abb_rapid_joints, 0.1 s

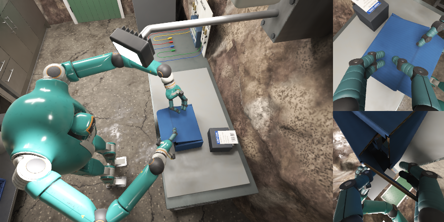R joints 54 49 -45 90 -76 36 -3, 567 -51 116, 36 84 -41, -70 -4 -71, 48, tips 0 -34 145, 12 31 146, -12 31 146. L joints 84 40 -56 66 -90 67 -107, 640 54 173, 31 -48 -82, -84 -54 0, 15, tips 0 16 146, 12 -16 147, -12 -15 147. Torso joints 487. Base. Camera 533 -440 1005, 3 51 -86, 99 -11 -3
T_ROB_R: MoveAbsJ [54.0,49.2,-45.2,90.5,-75.9,36.5,-2.8], vmax, fine, tool0;
T_ROB_R: g_MoveTo 47.7;
T_ROB_R: Set_thumb [0.0,-33.5,145.4];
T_ROB_R: Set_index [11.5,31.3,146.3];
T_ROB_R: Set_middle [-11.5,31.3,146.2];
T_ROB_L: MoveAbsJ [84.3,39.9,-55.8,66.4,-90.2,67.2,-106.6], vmax, fine, tool0;
T_ROB_L: g_MoveTo 14.6;
T_ROB_L: Set_thumb [0.0,16.3,145.6];
T_ROB_L: Set_index [11.5,-15.8,146.7];
T_ROB_L: Set_middle [-11.5,-15.0,146.6];
Set_torso [487.1];
Set_base [0.0,0.0,0.0];

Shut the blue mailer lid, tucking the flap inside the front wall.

T_ROB_R: MoveAbsJ [53.6,49.1,-45.5,90.6,-76.1,36.4,-3.1], vmax, fine, tool0;
T_ROB_R: g_MoveTo 32.7;
T_ROB_R: Set_thumb [0.0,-29.4,145.4];
T_ROB_R: Set_index [11.5,30.8,146.4];
T_ROB_R: Set_middle [-11.5,29.6,146.1];
T_ROB_L: MoveAbsJ [83.4,40.5,-56.0,68.3,-90.7,66.5,-105.5], vmax, fine, tool0;
T_ROB_L: g_MoveTo 14.9;
T_ROB_L: Set_thumb [0.0,16.6,145.7];
T_ROB_L: Set_index [11.5,-16.2,146.6];
T_ROB_L: Set_middle [-11.5,-14.9,146.9];
